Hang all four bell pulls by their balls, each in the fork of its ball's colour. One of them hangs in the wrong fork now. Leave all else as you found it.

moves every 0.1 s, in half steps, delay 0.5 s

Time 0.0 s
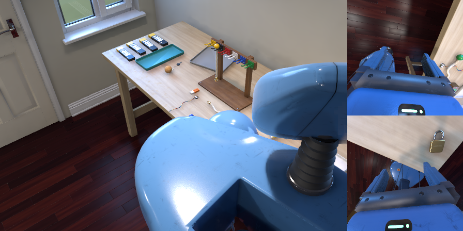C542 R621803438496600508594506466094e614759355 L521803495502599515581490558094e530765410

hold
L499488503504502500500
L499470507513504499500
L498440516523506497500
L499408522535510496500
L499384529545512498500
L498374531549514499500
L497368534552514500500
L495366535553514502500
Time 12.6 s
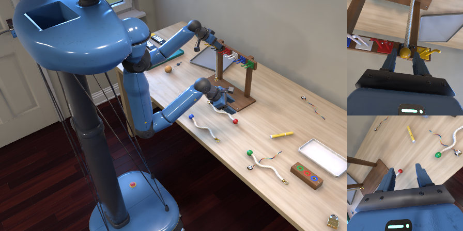C542 R561771563563574521499528404055e457766528 L552754681555573540441500581044e450744634

hold
L500500500500502500477
hold
hold
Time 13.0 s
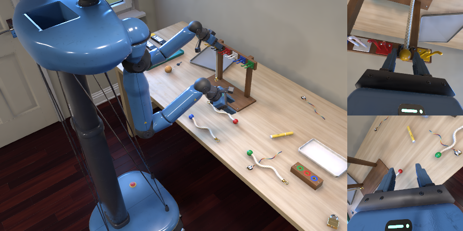C542 R561771563563574521499528404055e457766528 L553755681555573540441500581044e451744634

hold
hold
hold
L498496501
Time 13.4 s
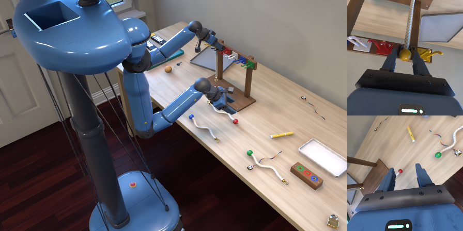C542 R561771563563574521499528404055e457766528 L553755681556573540441500581044e451744634

L497492499498500501492
L494486496
L488480492
L479480485
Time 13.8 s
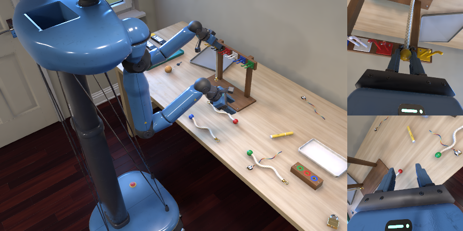C542 R561771563563574521499528404055e457766528 L553755681556573540442500581028e451744634

L469484478
L454490478
L438492483
L433492500
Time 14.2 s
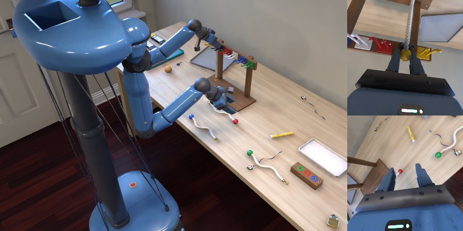C542 R561771563563574521499528404055e457766528 L552753681555573539442501581028e451744634

L437492525
L453494537
L475498532
L492498521
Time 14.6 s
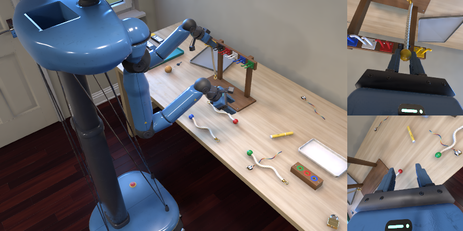C542 R561771563563574521499528404055e457766528 L544750677556573539442501581028e447747632

L498498512
hold
hold
hold
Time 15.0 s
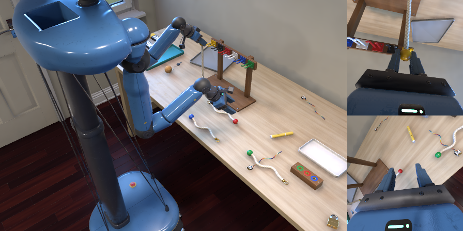C542 R561771563563574521499528404055e457766528 L531749682556573539442501581028e439752633

hold
hold
hold
L500500500
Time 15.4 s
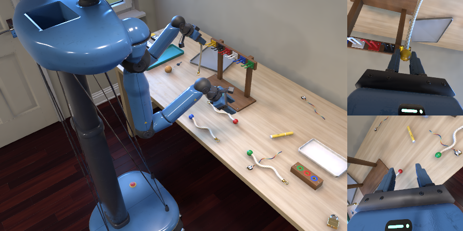C542 R561771563563574521499528404055e457766528 L531748684555573539442501581028e439752635

hold
L504500505
L513502510
L523504518500498500500
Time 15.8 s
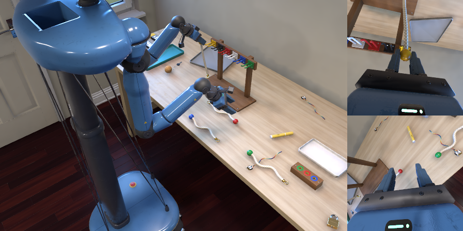C542 R561771563563574521499528404055e457766528 L531748684555573539442501581028e439752635

L532506525
L538506527502500499500
L534506525
L526506521
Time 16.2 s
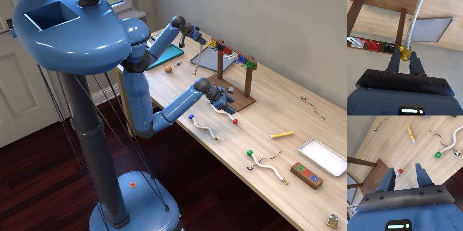C542 R561771563563574521499528404055e457766528 L532749684555573539442501581028e439752635

L520506517
L515510511
L511516506
L508516503
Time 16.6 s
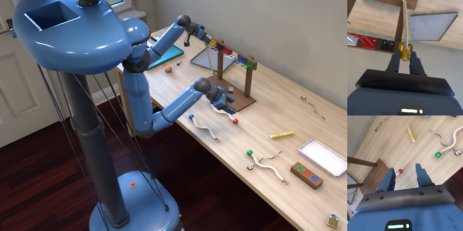C542 R561771563563574521499528404055e457766528 L539750690555573540441500581028e443748637

L503512503500500500516
hold
hold
hold
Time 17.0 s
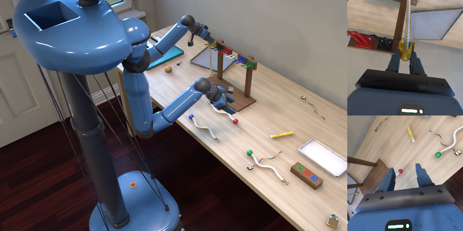C542 R561771563563574521499528404055e457766528 L544753693555573540441500581028e446745639

L499500498
hold
hold
hold
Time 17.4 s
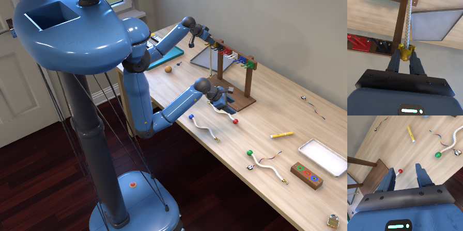C542 R561771563563574521499528404055e457766528 L545755694555573540441500581038e446745639

hold
L494492496
L485484489500498500511
L469478472495498498500
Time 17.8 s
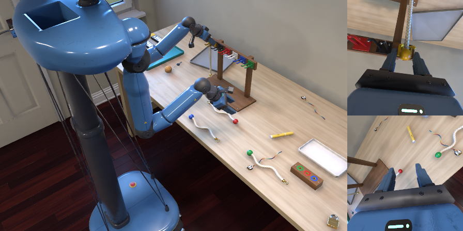C542 R561771563563574521499528404055e457766528 L544755694555573540441500581044e446745639

L453480450486496493500
L441494427470490485500
L435514408451484477500
L436534395439480478500
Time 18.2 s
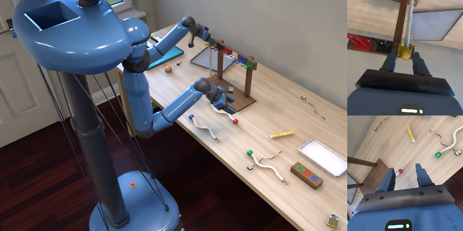C542 R561771563563574521499528404055e457766528 L544754693555573540441500581044e446746639

L444548389431478481500
L452558388426476490500
L457566388423476498500
L461572386424476506500
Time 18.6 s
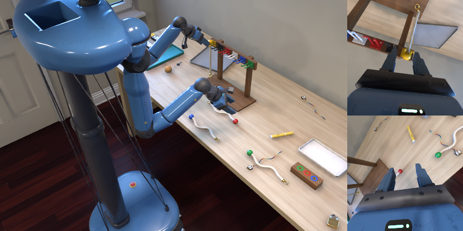C542 R561771563563574521499528404055e457766528 L533751680559574531437519576049e439751636

L461578388426476516500
L465584393430474525500
L471588395433474531500
L475594400438472539500
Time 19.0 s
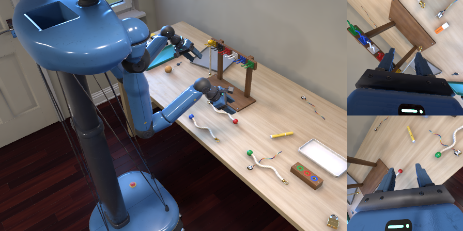C542 R561771563563574521499528404055e457766528 L521762656565576503430558543055e423760628

L478600407443472546500
L484600420451474549500
L488596436461476547500
L495570458474482535500
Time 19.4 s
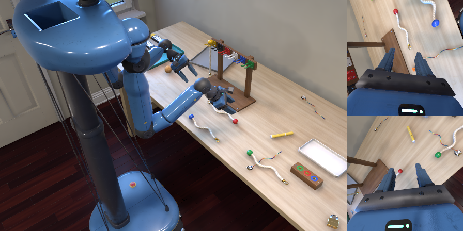C542 R561771563563574521499528404055e457766528 L513780633556578473418557495055e412764622

L498544479485490521500
L499522492494494511500
L498510496498498505500
L499504498
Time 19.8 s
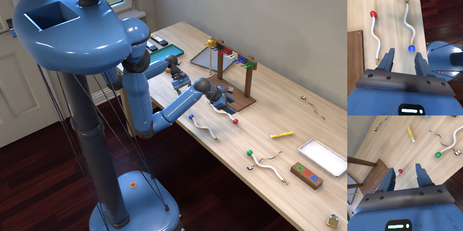C542 R561771563563574521499528404055e457766528 L509801613537580452410518461055e410764620

hold
hold
L501506497500500500491
L502514495
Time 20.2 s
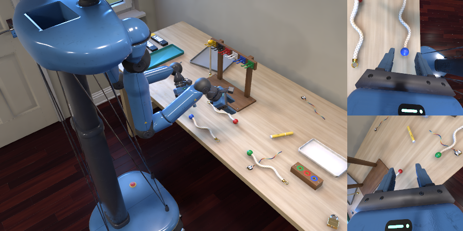C542 R561771563563574521499528404055e457766528 L508810609529579446412500453055e414763620

L504524490
L507534486500498500500
L509538485
L507536486
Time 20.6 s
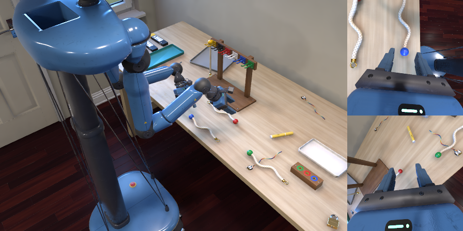C542 R561771563563574521499528404055e457766528 L508811609528579446411500454055e414763620

L504526490
L503516492
L503508497
L500502500
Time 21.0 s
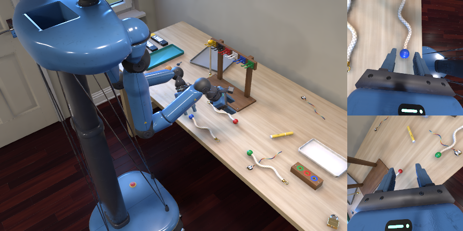C542 R561771563563574521499528404055e457766528 L509817606528579446412499453046e415763620

hold
hold
L500500500500500500475
hold
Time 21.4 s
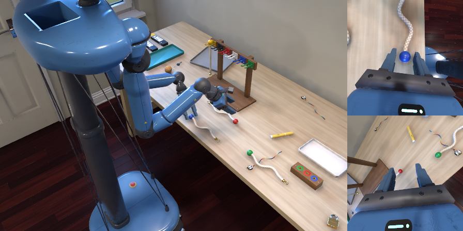C542 R561771563563574521499528404055e457766528 L511822604528579446412500453046e417763620

hold
hold
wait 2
L498496501502500499492
L500484500
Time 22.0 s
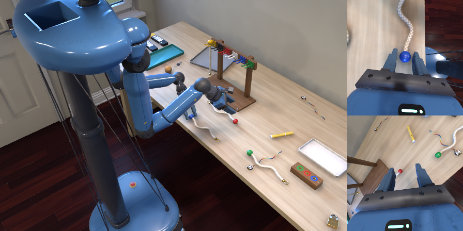C542 R561771563563574521499528404055e457766528 L511823604528579446412500453034e417763620

L502466499502502495500
L503438501508508483500
L503412503515512474500
L506390504525518466500
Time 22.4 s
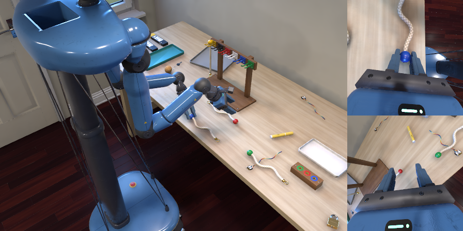C542 R561771563563574521499528404055e457766528 L511822604529579446412500453028e417763620

L510374504534522457500
L514368507543526453500
L518368512551526457500
L529370516558526462500
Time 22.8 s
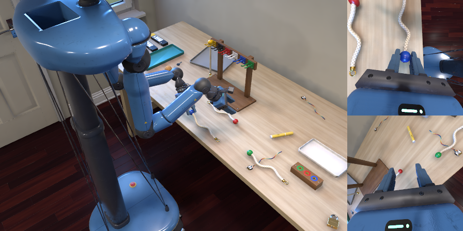C542 R561771563563574521499528404055e457766528 L511812605533579449411510456028e414764619

L540376522562526467500
L556388530566526476500
L573402539569524484500
L590426549570522492500
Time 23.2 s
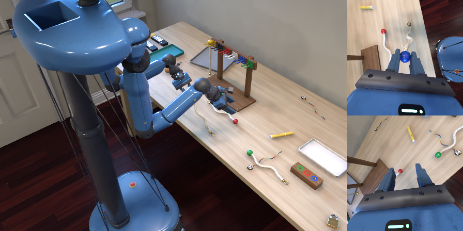C542 R561771563563574521499528404055e457766528 L513785606552578465414548481028e408765617

L602448557573522497500
L611468562572522506500
L613482563571520513500
L602490557562518519500
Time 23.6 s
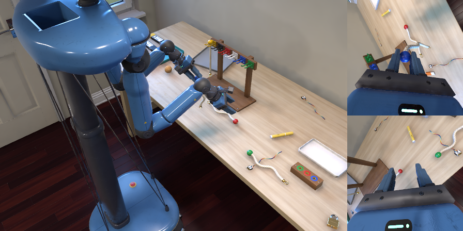C542 R561771563563574521499528404055e457766528 L524758612564576491428564525028e419762616

L587496546551516522500
L559498531535510516500
L534500518521506508500
L515502509510504504500
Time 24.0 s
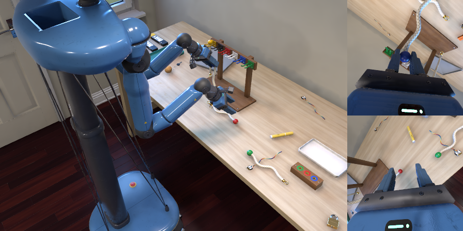C542 R561771563563574521499528404055e457766528 L547748625564574521436538567028e441753614

L506500504503502503500
hold
L500502500
hold
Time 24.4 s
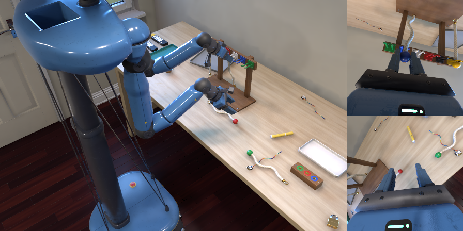C542 R561771563563574521499528404055e457766528 L564747633557572540440504580028e457740613

hold
hold
hold
hold
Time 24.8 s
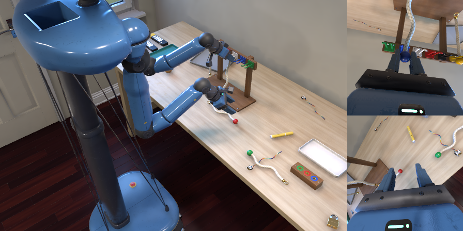C542 R561771563563574521499528404055e457766528 L565747634556572541441500581028e459738613

hold
L507502506
L516504513
L528506521
